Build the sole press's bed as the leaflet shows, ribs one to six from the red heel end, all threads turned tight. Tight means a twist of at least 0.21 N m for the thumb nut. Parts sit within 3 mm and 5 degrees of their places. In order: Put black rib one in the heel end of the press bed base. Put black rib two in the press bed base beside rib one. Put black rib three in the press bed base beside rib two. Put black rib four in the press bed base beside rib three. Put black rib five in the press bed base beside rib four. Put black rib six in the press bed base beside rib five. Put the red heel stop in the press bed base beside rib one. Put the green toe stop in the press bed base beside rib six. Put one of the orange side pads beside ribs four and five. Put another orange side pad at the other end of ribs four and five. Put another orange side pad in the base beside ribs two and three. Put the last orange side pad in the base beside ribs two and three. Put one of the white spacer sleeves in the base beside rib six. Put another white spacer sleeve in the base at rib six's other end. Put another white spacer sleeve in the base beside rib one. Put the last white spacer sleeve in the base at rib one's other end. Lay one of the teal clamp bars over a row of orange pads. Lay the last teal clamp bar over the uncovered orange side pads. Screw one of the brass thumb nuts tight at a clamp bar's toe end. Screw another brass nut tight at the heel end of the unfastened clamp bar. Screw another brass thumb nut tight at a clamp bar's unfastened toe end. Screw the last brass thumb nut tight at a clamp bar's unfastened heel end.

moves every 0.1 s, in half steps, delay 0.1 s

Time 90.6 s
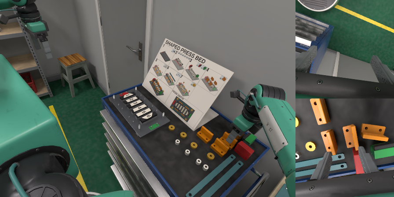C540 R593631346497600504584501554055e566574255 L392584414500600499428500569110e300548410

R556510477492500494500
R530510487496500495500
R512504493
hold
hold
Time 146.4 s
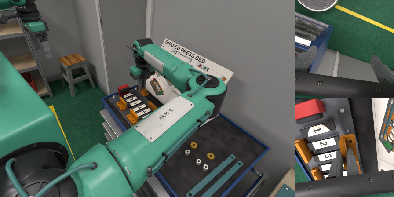C540 R495632418499600499582501557009e538573335 L391584414500600499428501569110e300547411

R499516497
hold
hold
hold
R502498497
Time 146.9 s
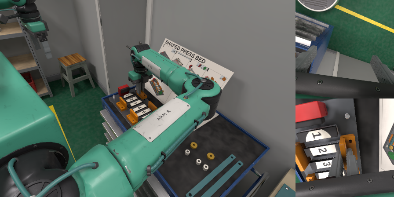C540 R494635418500600500581500558009e538574335 L391584414500600499428501569110e300548411

hold
R502498497
R503498495
hold
hold
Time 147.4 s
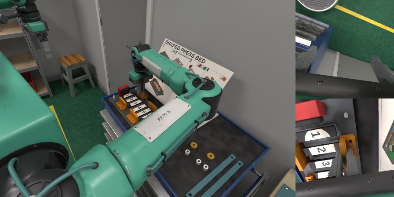C540 R495635418500600500582500558009e538574335 L391584414500600499428501569110e300548411

hold
R499500497502500501500
R501504496
R501508496
R501508496
R499508497
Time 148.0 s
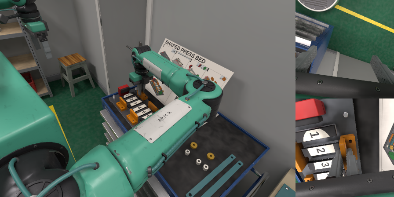C540 R495637418499600500582500558009e538575335 L391584414500600499428501569110e300548411

R499510497
R499510497
R502508497
R502506497
hold
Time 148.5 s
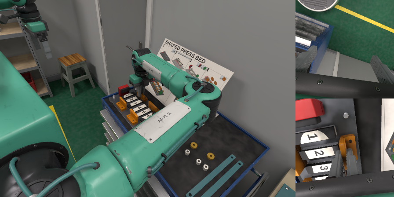C540 R495639418499600500581500558009e538576335 L391584414500600499428501569110e300548411

R499500497500500500510
hold
hold
hold
hold
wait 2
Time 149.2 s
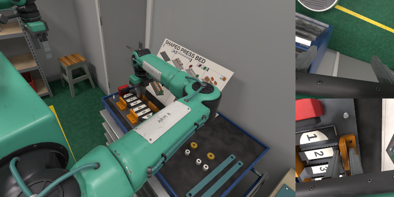C540 R495640418499600500581501558019e538577335 L391584414500600499428501569110e300548411

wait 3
R499482497
R504464491
R519452467
R535450439e544466448
R550464418
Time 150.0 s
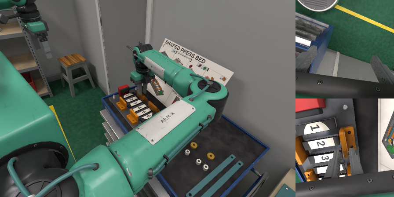C540 R498632413499600500581500558019e541573332 L391584415500600499428501569110e300548411

R557482406
R559492404
R559496404
R557500403
R557500403498500499505
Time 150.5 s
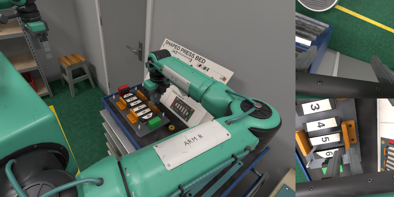C540 R514628388499600501581500558019e557569308 L391584414500600499428501569110e300548411

R560500403
R560502403
R557510403
R555522407e515510397
R545542424e508516419
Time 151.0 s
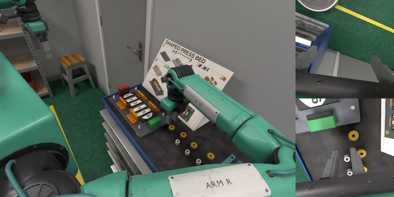C540 R530630362500600501581500558024e566571279 L391584414500600499428501569110e300548411

R534556446499500502507e504522440
R518550469
R508534488
R499516497
hold
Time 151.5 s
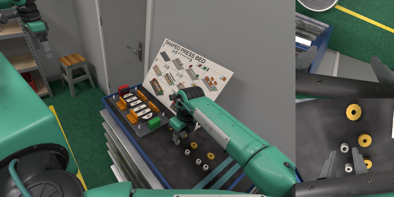C540 R536642352499600500581501558031e567575265 L392584414500600499428500569110e300548411

hold
hold
R501514498
R501528498
R499528497
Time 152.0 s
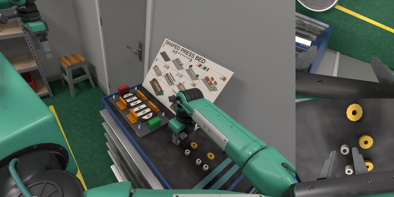C540 R536645352499600500581501558031e567576265 L391584414500600499428500569110e300548411

R498520499
R498512499
hold
hold
R499496497501500498478
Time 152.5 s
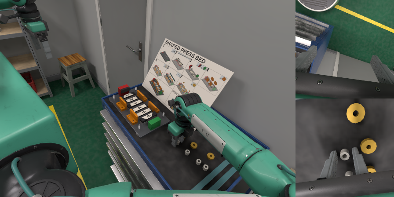C540 R536649352499600500581501558031e567579266 L391584414500600499428500569110e300548411

hold
hold
R499500497
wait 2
R498480499
R497458505
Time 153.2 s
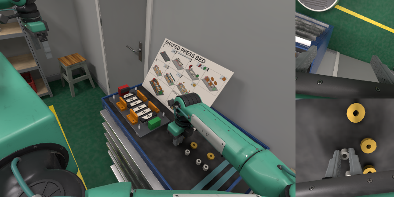C540 R536648352500600500581500558017e567578265 L391584414500600499428500569110e300548411

R488436526
R477426552
R467442582e491472593
R458470599e485482610
R457492601e477496614
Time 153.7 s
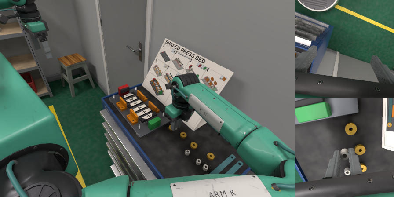C540 R532634364500600500581500558017e566572277 L391584414500600499428500569110e300548411

R461502592e473504602
R474510562e479506568
R486514532
R496506509
R501502498500500500500
